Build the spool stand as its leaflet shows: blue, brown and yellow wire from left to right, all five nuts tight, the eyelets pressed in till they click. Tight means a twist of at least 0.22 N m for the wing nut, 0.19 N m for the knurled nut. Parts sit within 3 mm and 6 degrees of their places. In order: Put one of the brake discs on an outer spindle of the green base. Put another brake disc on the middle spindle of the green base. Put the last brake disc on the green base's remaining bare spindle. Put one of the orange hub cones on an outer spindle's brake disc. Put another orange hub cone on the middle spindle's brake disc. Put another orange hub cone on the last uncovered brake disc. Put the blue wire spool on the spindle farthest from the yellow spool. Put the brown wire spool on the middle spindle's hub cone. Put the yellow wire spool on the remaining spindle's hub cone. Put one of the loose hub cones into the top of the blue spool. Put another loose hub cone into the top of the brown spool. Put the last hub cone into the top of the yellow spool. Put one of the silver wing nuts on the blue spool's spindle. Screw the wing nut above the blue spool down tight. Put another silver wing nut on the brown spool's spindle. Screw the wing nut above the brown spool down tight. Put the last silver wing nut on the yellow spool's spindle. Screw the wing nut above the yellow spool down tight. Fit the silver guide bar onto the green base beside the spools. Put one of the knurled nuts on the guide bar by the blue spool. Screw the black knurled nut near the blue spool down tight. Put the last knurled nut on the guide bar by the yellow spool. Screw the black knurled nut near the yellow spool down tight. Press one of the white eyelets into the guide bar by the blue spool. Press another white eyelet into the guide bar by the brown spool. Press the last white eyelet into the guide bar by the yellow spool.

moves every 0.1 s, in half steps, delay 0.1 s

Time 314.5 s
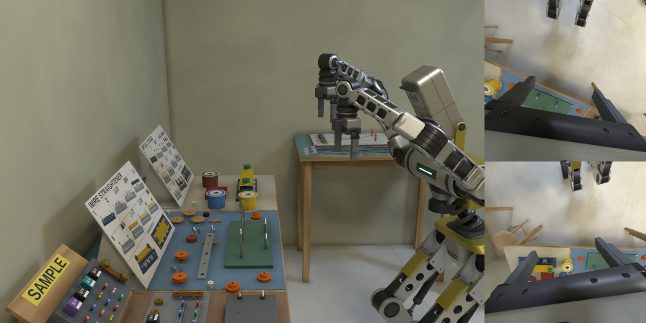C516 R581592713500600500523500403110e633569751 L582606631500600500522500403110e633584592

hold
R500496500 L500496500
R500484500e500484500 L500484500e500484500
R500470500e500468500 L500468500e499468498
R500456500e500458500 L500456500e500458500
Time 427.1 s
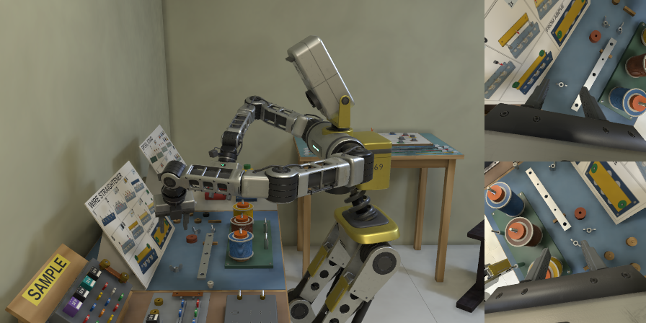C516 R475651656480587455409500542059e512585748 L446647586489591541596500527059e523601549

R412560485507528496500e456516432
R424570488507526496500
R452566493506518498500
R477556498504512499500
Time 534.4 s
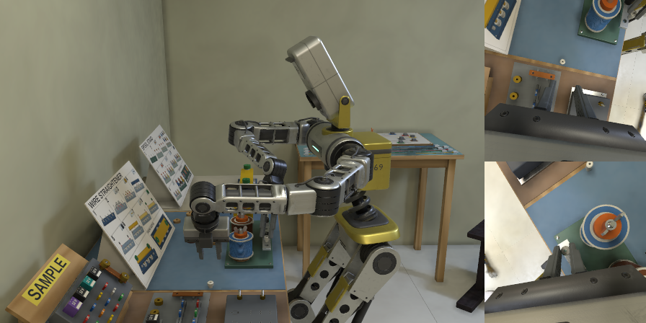C516 R516660597485591461407501537016e497597684 L476647541502591542600500496035e547602528

R498504501
R498510501
R498512501
R500512500
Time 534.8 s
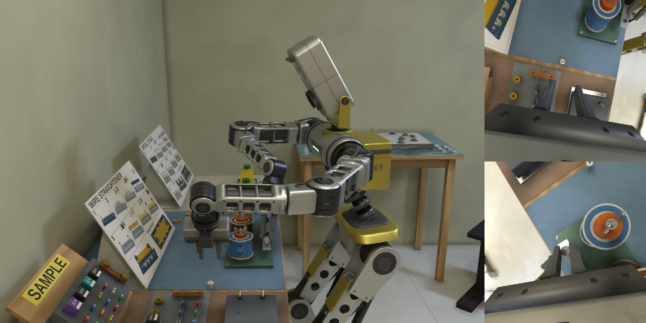C516 R516662597485591461407501537016e497598684 L476647541502591542600500496035e547602528

R500512500
R500512500
hold
hold
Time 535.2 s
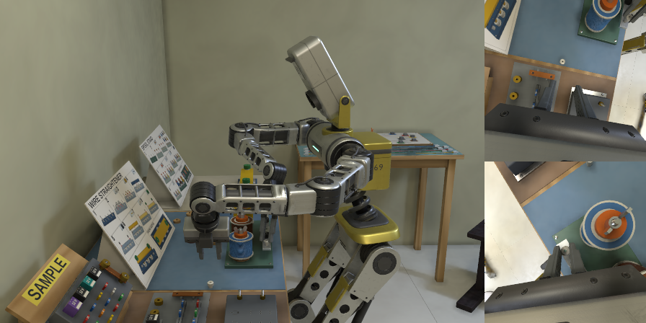C516 R516664597485591461407501537016e497599684 L476647541502591542600500496035e547602528

hold
R500504500
R500508500500500503500
R500510500
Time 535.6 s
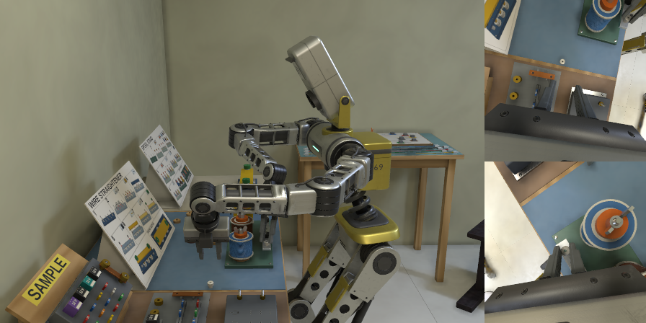C516 R516665597485591461407500537016e497600684 L476647541502591542600500496035e547602528

R501510502
hold
R500508500
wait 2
R500500500500500500500
hold
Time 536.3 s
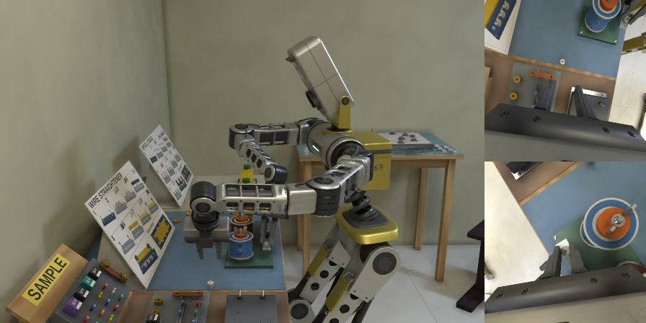C516 R516666597483590460407499537016e497600684 L477647541502591542600500496035e547602528

hold
hold
R500500500500500500515
R500500500500500500513
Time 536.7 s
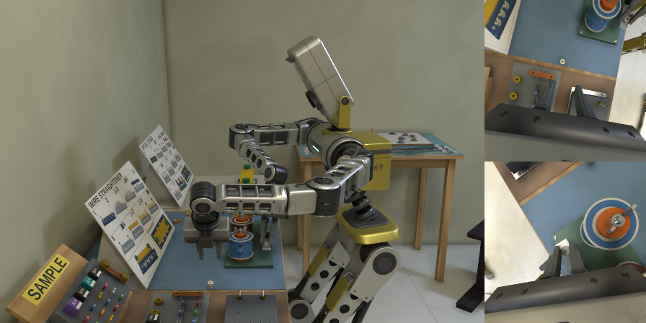C516 R516666597483590461407499537016e497600684 L476647541502591542600500496035e547602528

hold
hold
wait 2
R498474501 L500484503
R496446508502500499500 L499474508
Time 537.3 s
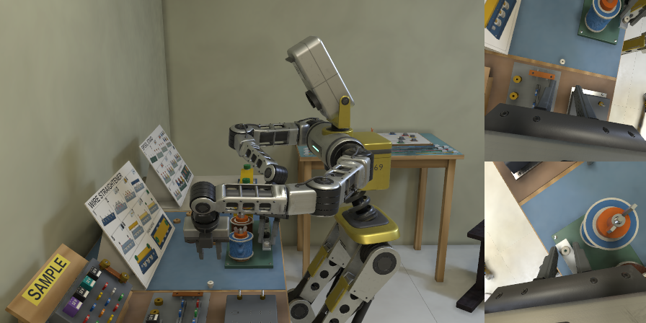C516 R516666597483590461407499537029e497600684 L476647541502591542600500496035e547602528

R486428527 L496492524
R476424546 L495522541
R463436565 L494552555
R456452578500500500503 L493572560
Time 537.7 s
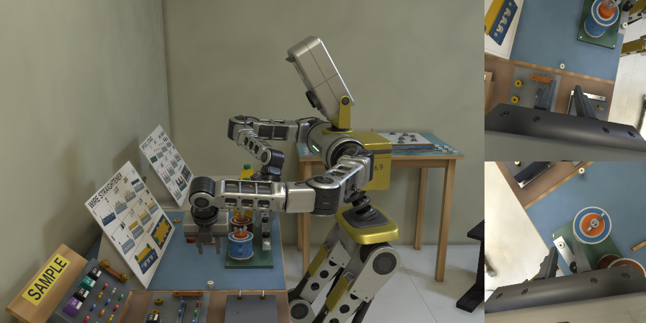C516 R513652603484591461407499537029e496593691 L476646546502591542600500496035e546602529

R451470585 L493582560
R449482589 L494580555
R451490591e515498605 L495568535
R449496592e522502604 L497550518
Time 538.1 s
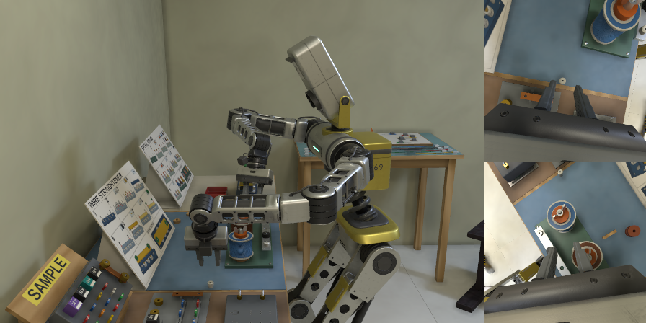C516 R503644621484590461407499537032e496590713 L474662559502591542600500496035e545608530

R449502592e528510599 L499528506
R449506592
R451508591
R451512591500500500503
